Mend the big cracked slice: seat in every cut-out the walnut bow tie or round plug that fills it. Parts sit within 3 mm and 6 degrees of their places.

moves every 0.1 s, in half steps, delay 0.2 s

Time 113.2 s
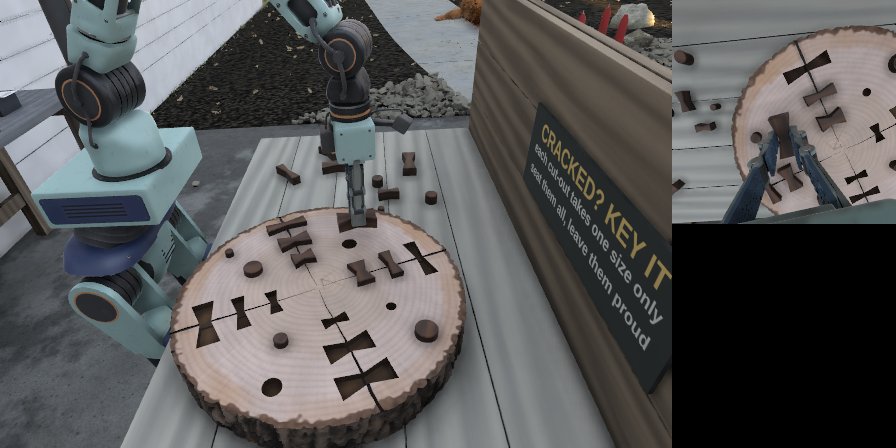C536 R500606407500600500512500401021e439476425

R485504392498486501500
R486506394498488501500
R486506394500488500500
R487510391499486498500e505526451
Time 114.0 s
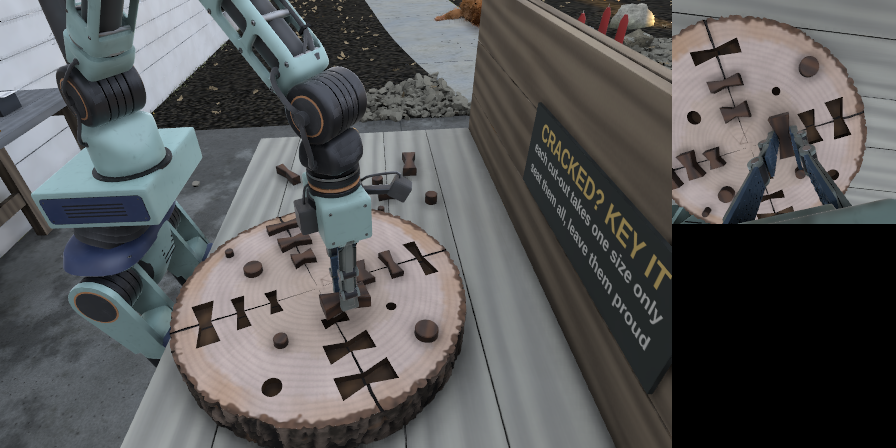C536 R493608359500600501531501405021e439484402

R503516476
R503508491
R502504499
hold
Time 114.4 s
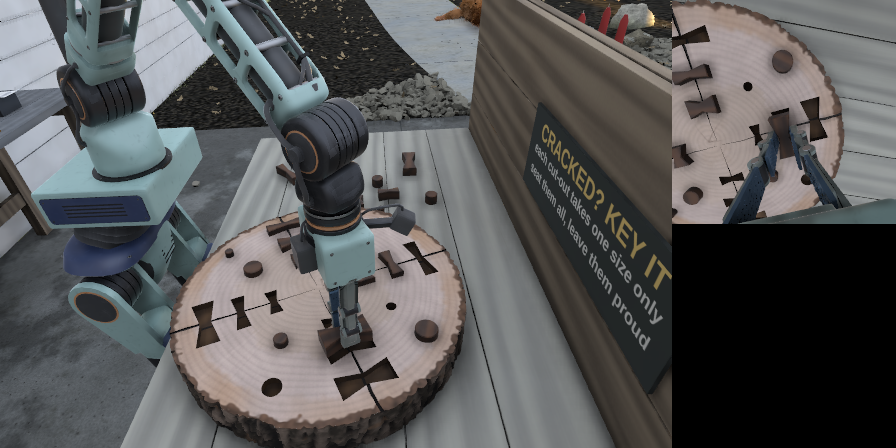C536 R493612349500600500535500406021e441489396

hold
R500500500
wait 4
R502506503
R505512504
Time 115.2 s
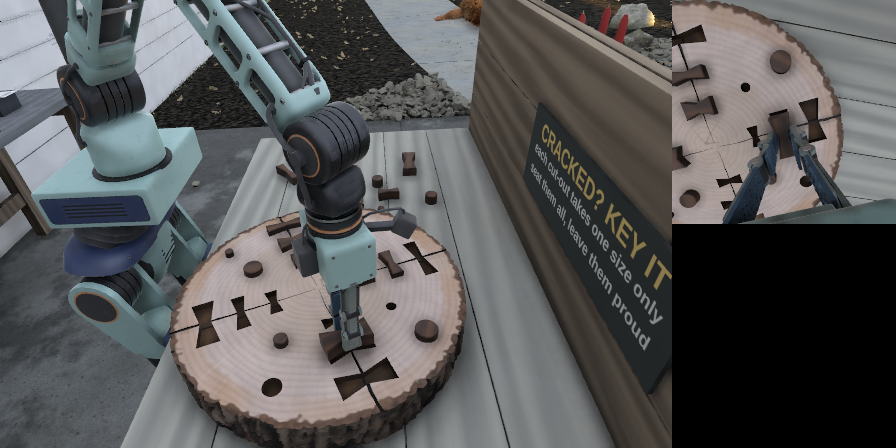C536 R493613348500600499535499406021e441490396

R504514502
R502510499
R500512500
R500516500
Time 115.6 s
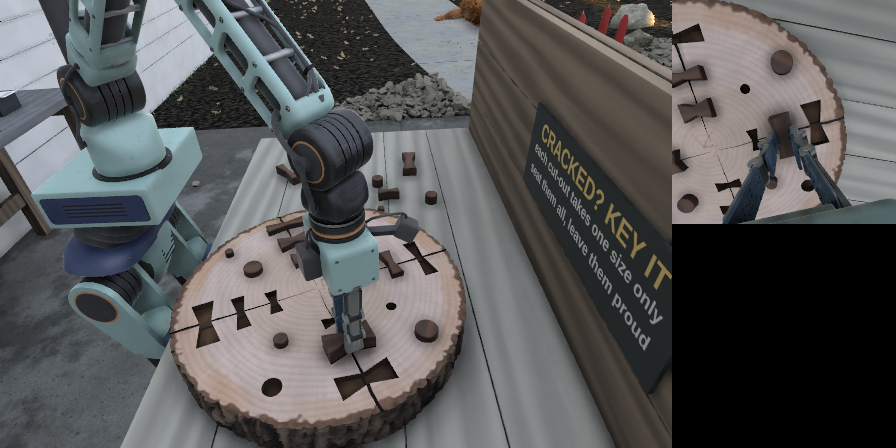C536 R494615349500600499535499406021e442491395

R500518500
R500518500
R500506500
R500504500
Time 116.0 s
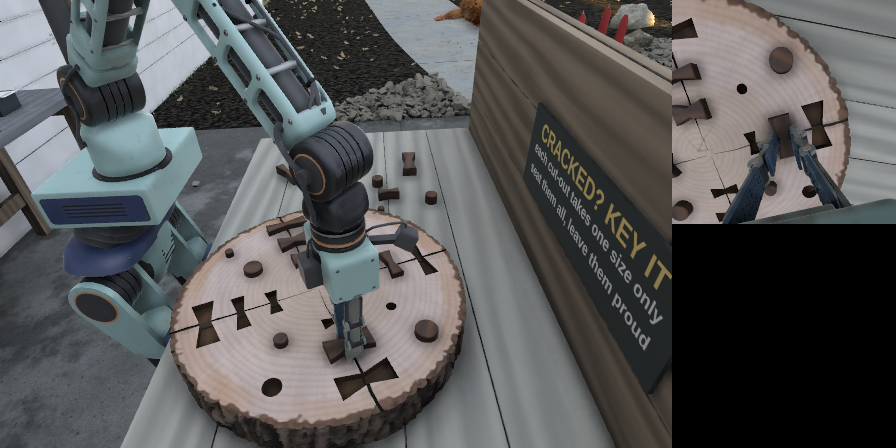C536 R494618349500600499535499406022e443492394

hold
hold
R500504500500500500511
hold
hold
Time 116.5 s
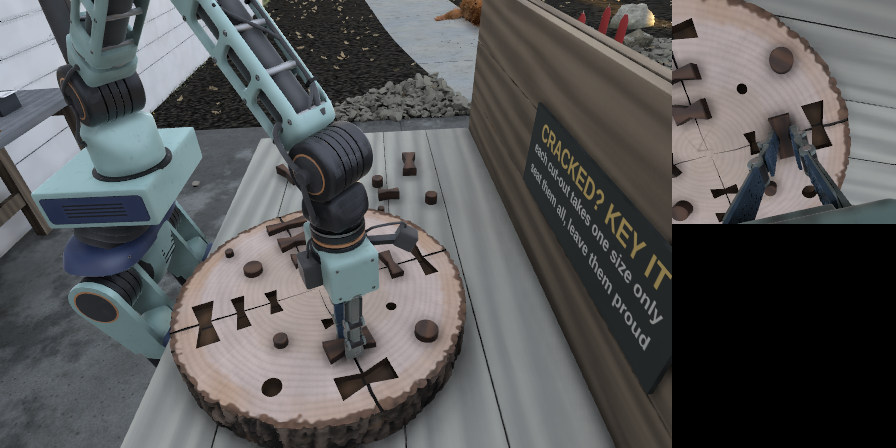C536 R494618349501600499535499406021e443493394

hold
hold
hold
R498484508
R497464521500498500500
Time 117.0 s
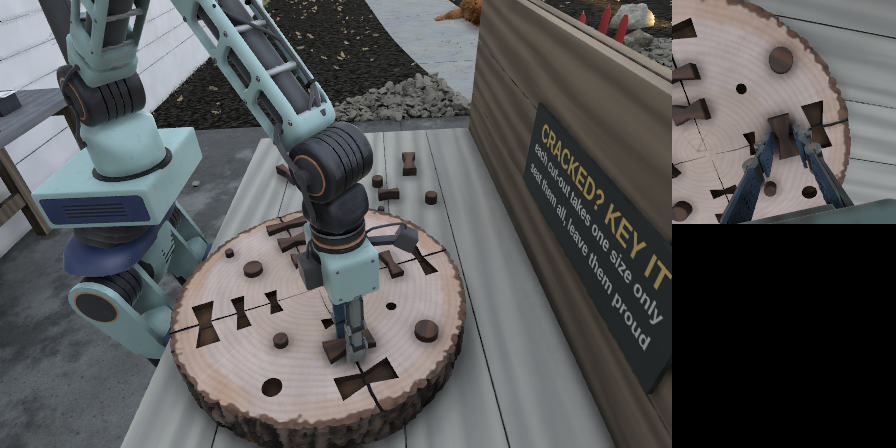C536 R494618349501600499535499406033e443493394

R499452544
R496456570500498500540
R497466589501496502540
R495474600501496502540
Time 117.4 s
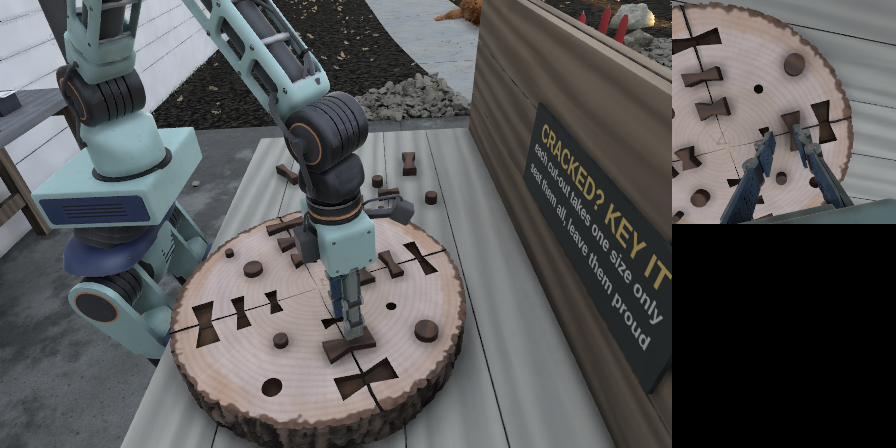C536 R493611356501600499536499407033e441488398

R494482603501496502540
R494486605500496500530
R494492605500496500500
R494496605501496502500
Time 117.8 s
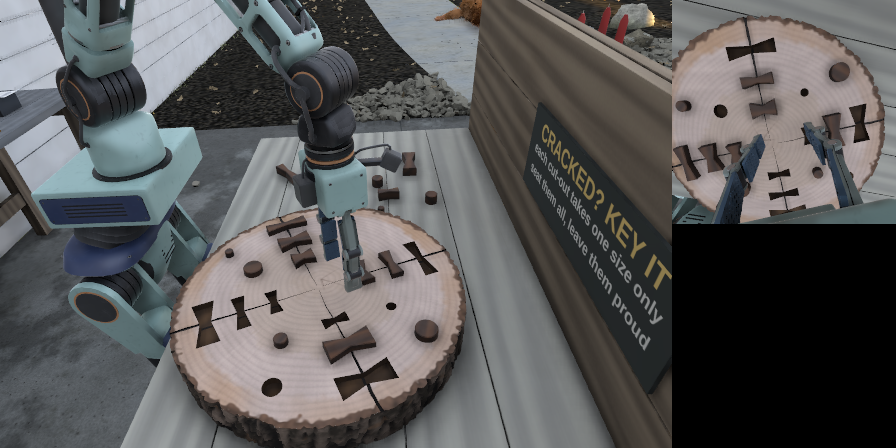C536 R492606378501600499539499408076e436479410

R495498607503494501500
R494498605
R492500607501496502500
R495502607501496502500
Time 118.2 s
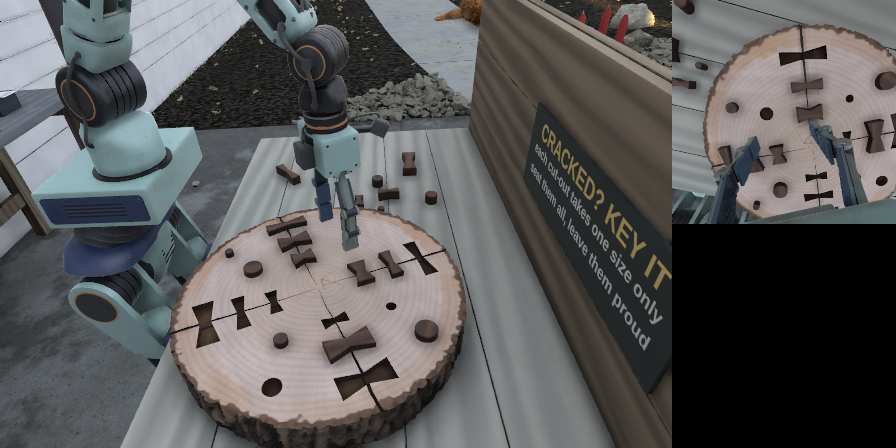C536 R491605401501600499542499409085e433473421

R495506604501496502500
R494506605502494499500
R495506607502494499500
R494506605
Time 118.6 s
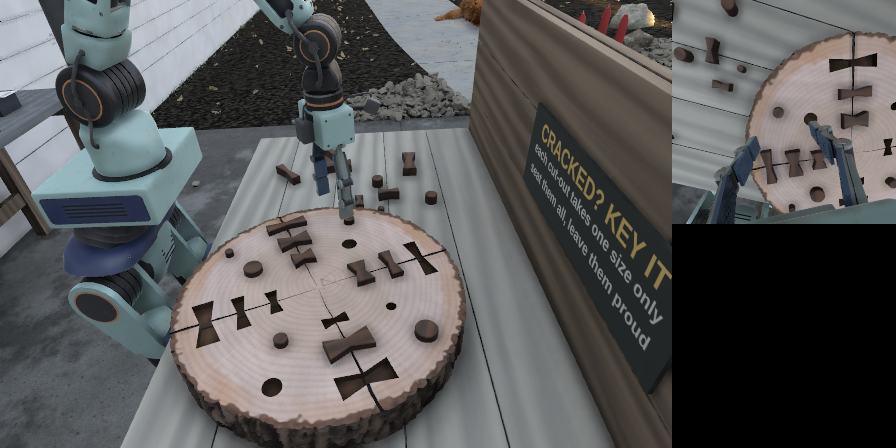C536 R490606424500600499545499411085e431471430

R494510605501496502500
R493510608500494500500
R495510604
R495512604503496501500
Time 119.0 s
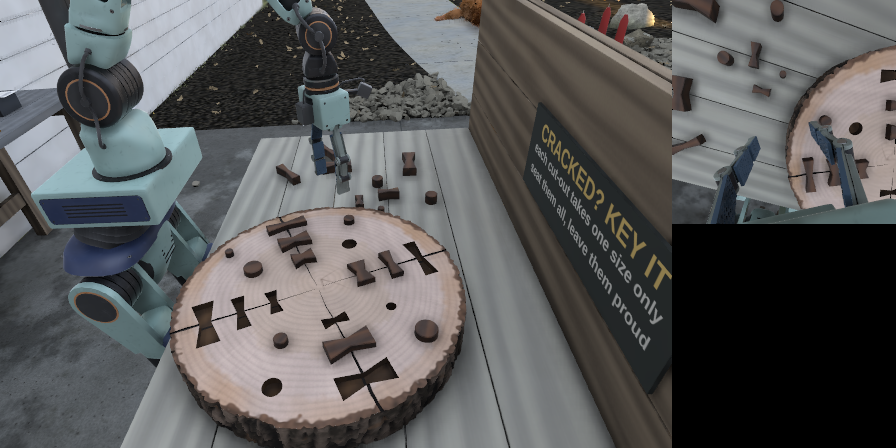C536 R489607448501600499548499412085e432471439

R494514605503494501500
R494514603
R494514605500496500500
R494516605500496500500
